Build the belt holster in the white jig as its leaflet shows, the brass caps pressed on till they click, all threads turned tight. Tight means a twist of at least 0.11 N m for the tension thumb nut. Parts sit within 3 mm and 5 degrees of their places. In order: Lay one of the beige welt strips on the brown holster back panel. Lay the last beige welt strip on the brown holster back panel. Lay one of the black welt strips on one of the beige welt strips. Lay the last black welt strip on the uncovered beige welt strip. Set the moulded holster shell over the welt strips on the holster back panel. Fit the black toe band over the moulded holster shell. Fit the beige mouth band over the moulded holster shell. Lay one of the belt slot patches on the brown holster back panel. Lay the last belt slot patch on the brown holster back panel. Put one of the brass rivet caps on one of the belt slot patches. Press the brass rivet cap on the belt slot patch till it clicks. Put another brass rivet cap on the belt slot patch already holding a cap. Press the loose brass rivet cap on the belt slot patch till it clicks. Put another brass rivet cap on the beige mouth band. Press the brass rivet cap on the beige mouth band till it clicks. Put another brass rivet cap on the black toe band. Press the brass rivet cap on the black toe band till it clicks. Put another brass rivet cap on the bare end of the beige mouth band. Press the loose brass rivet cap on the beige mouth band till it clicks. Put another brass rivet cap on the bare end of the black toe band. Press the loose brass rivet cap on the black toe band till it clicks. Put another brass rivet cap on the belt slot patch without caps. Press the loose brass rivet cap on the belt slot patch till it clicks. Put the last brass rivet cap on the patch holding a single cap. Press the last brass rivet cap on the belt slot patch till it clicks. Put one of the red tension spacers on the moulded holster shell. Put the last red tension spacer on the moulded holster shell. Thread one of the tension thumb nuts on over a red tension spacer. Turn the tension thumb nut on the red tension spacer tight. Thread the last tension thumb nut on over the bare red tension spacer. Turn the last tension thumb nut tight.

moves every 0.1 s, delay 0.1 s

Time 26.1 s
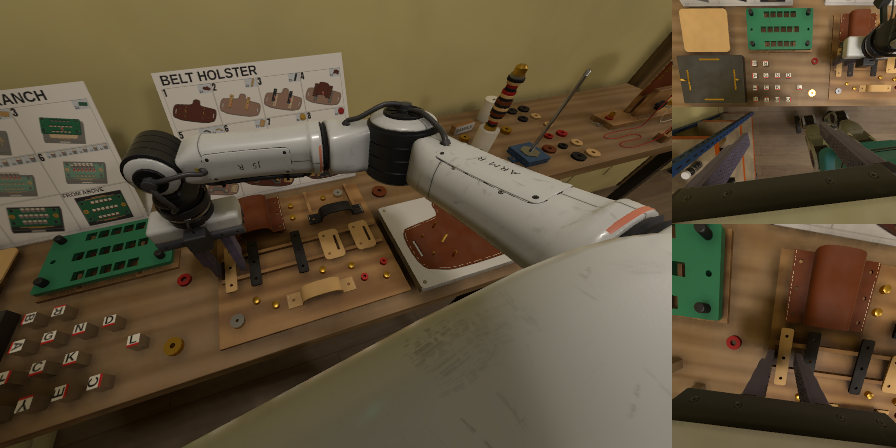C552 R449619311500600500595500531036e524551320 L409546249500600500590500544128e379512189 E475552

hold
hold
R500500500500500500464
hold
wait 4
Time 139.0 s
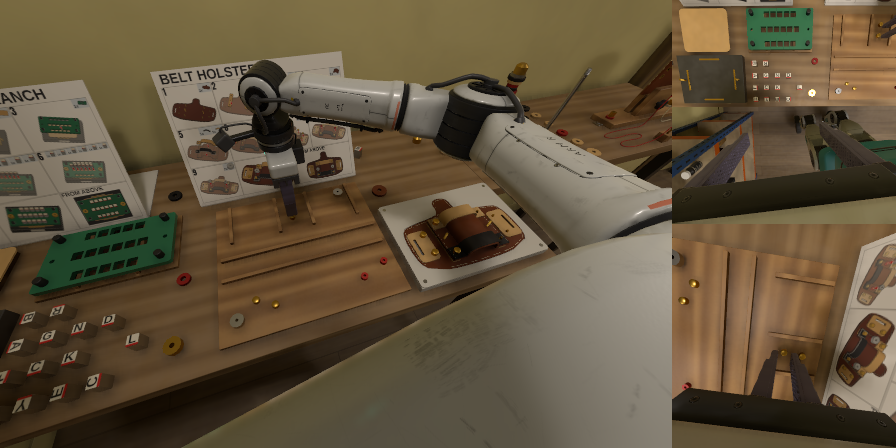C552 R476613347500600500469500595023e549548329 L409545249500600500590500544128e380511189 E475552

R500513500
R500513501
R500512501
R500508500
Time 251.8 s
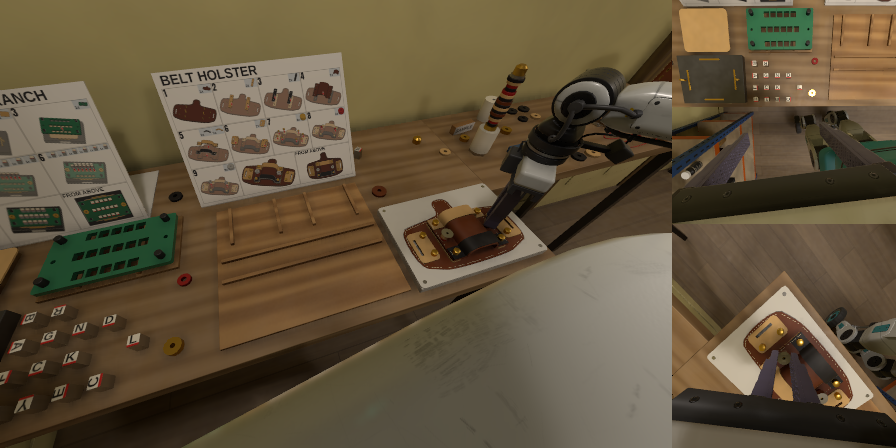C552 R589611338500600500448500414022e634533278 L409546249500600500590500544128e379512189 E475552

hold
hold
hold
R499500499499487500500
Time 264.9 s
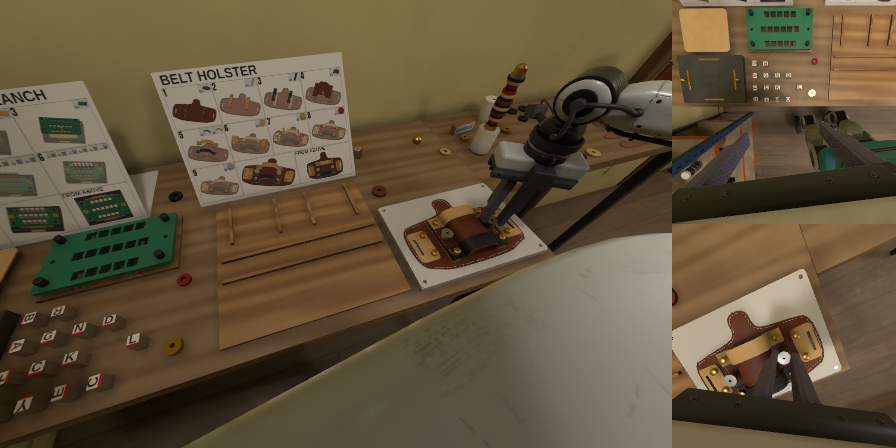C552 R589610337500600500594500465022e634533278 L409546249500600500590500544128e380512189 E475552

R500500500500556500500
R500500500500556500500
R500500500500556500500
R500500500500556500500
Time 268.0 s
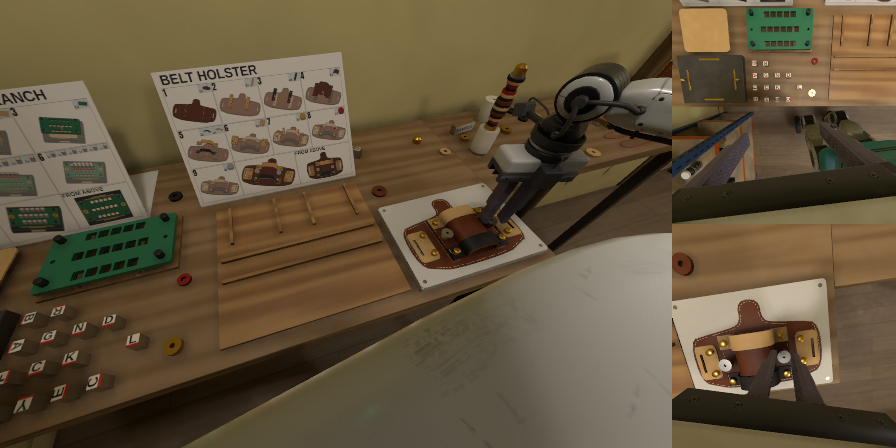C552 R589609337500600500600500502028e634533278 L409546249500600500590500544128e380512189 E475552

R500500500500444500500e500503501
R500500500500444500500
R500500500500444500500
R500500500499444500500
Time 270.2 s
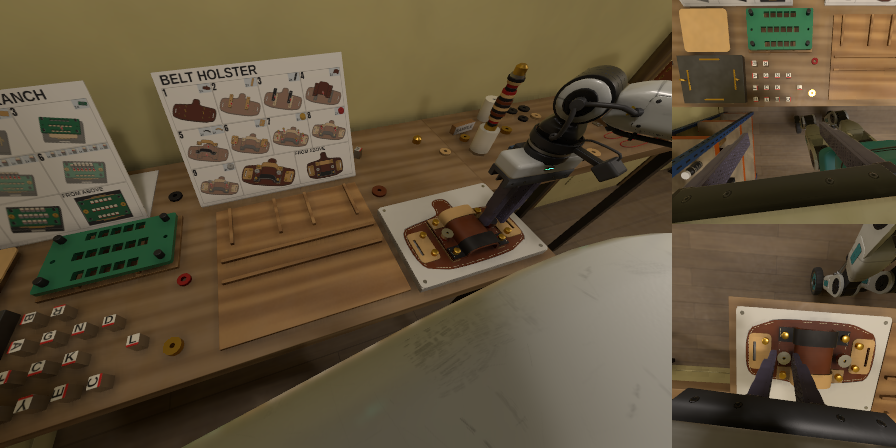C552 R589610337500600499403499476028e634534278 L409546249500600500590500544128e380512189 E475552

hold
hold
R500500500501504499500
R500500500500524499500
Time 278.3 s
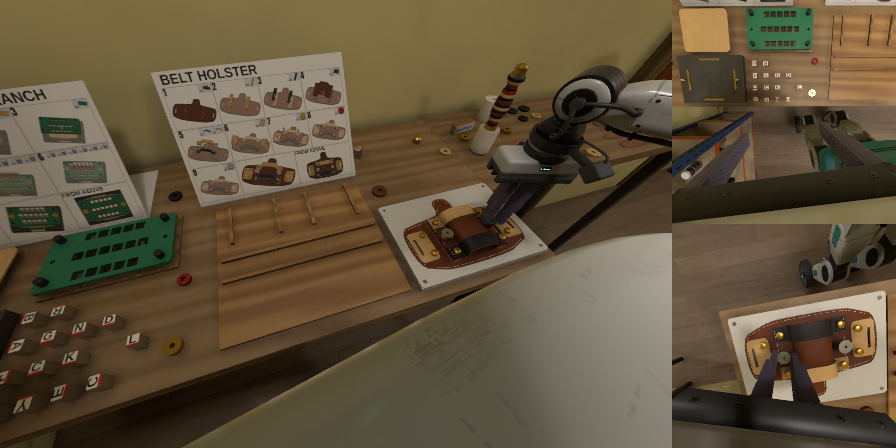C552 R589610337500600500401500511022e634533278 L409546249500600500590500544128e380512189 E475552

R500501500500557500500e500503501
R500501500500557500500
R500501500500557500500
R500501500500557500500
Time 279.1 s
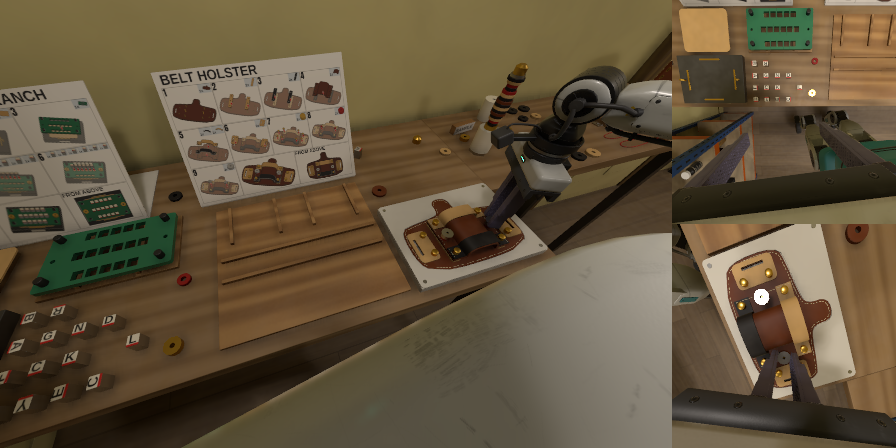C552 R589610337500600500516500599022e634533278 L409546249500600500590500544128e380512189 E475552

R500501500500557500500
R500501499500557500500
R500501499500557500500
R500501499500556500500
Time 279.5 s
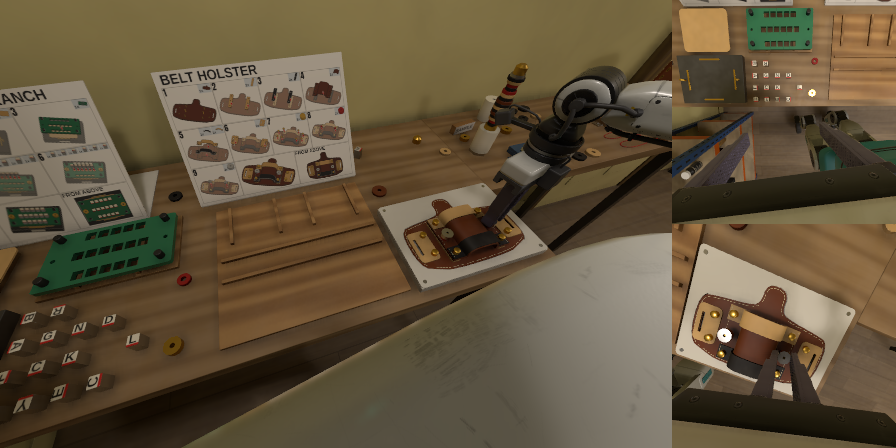C552 R589610337500600500585500553022e634533278 L409546249500600500590500544128e380512189 E475552

R500501499500556500500
R500501499499557500500e501503500
R500501499499557500500
R500501499500556500500
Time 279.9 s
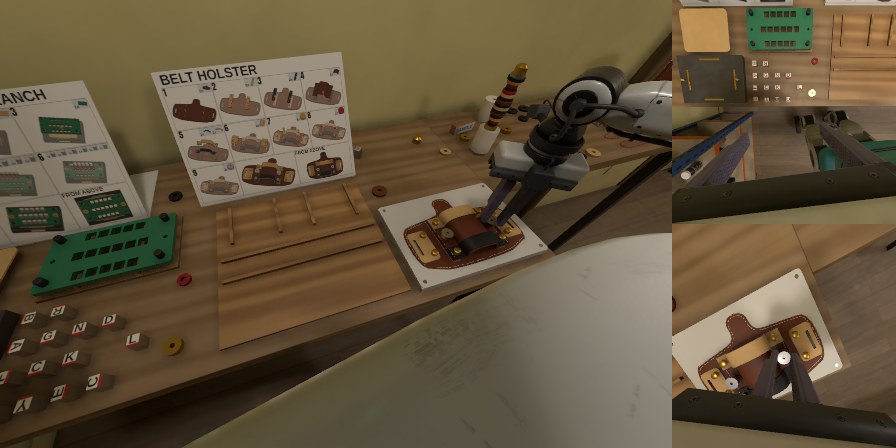C552 R589610337500600500592500460022e634533278 L409546249500600500590500544128e380512189 E475552

R500501499500556500500
R500501499499553500500
R500501499499534500500
hold
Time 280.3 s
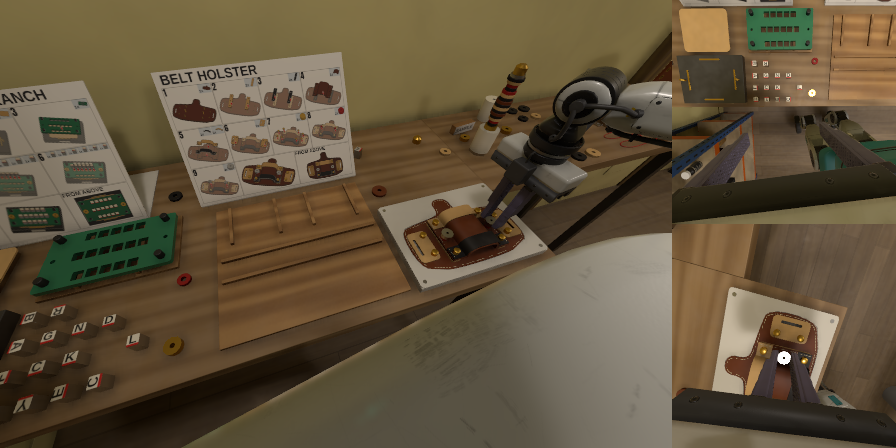C552 R589610337500600500533500406022e634533278 L409546249500600500590500544128e380512189 E475552

R500500500500503500500
hold
hold
R500500500500501500518
hold
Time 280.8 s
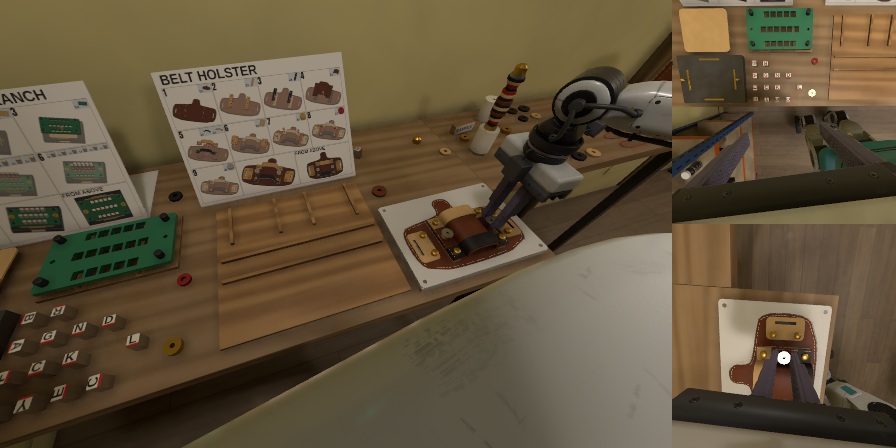C552 R589610337500600500523500403022e634533278 L409546249500600500590500544128e380512189 E475552

hold
hold
hold
R500496500
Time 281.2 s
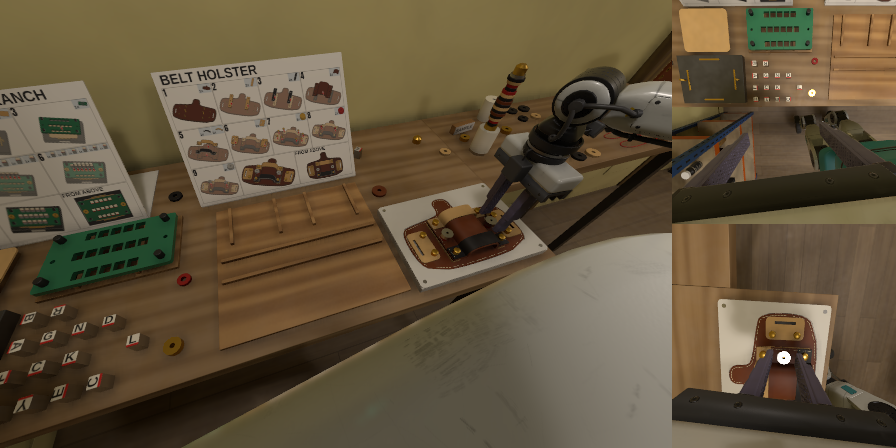C552 R589611337500600500522500403040e634533278 L409546249500600500590500544128e380512189 E475552

R500491500
R500483499
R501475498
R502467494e502502494
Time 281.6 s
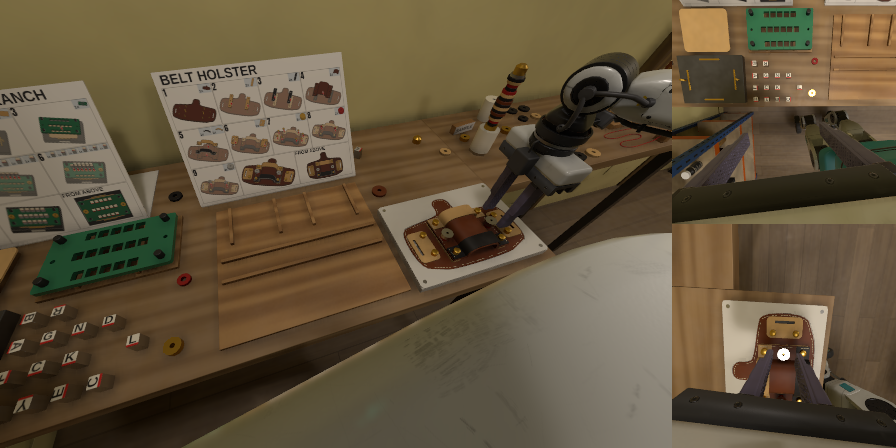C552 R589606337500600500522500403040e634533277 L409546249500600500590500544128e380512189 E475552

R503461490e503503491
R504461486
R505465485
R504474488
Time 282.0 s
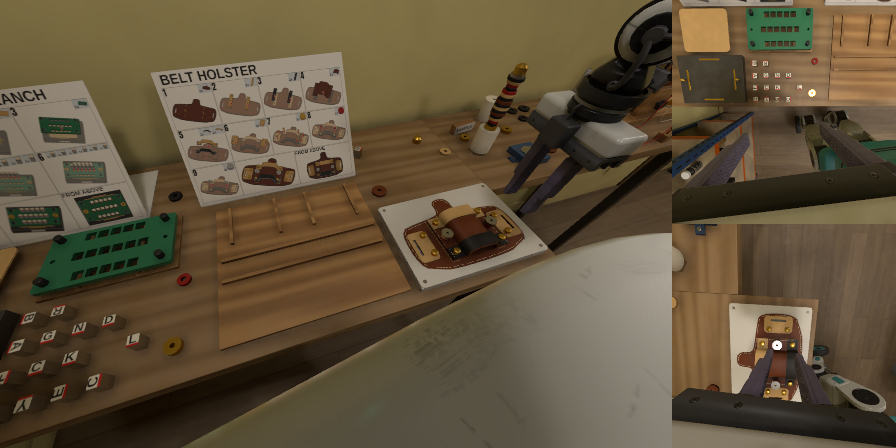C552 R591588332500600501522501403040e635533273 L409546249500600500590500544128e380512189 E475552

R503484492
R501492496
R501496498
R500499500
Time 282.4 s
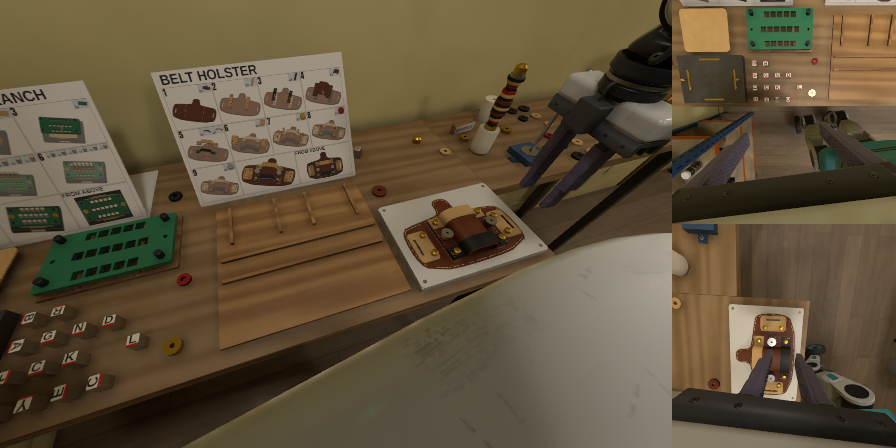C552 R592582329500600500522500403040e636533271 L409546249500600500590500544128e380512189 E475552

hold
hold
hold
hold
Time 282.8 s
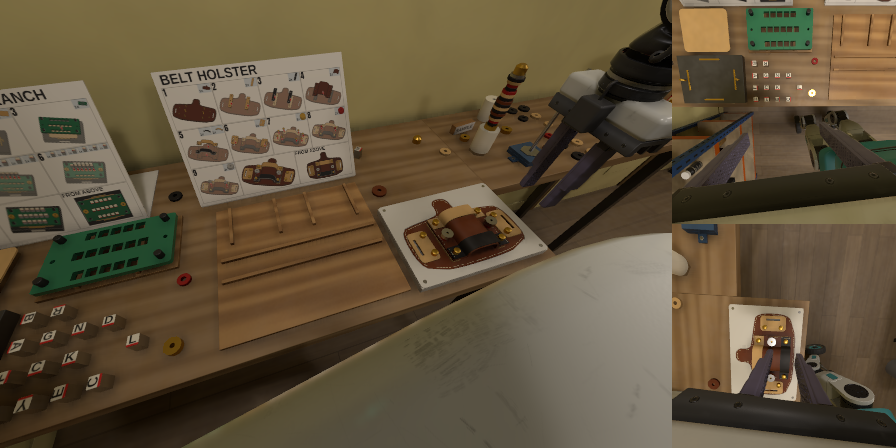C552 R592582329500600500522500403040e636533271 L409546249500600500590500544128e380512189 E475552

hold
hold
hold
hold
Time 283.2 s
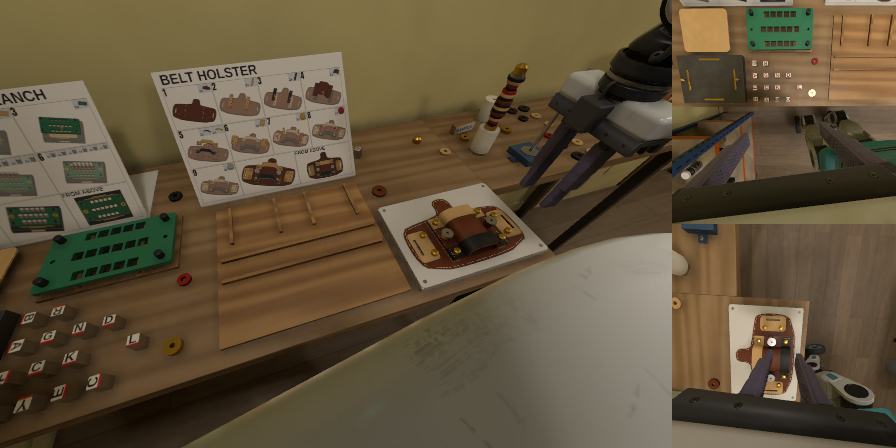C552 R592582329500600500522500403040e636533271 L409546249500600500590500544128e380512189 E475552

hold
hold
hold
hold
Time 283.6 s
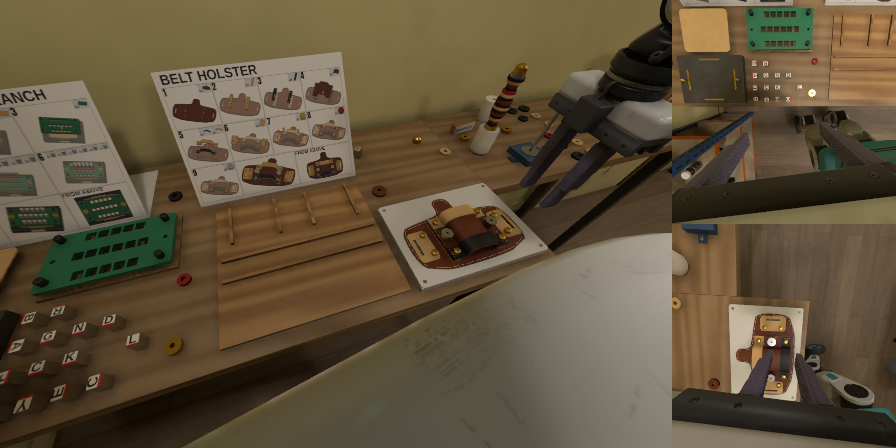C552 R592582329500600500522500403040e636533271 L409546249500600500590500544128e380512189 E475552

done
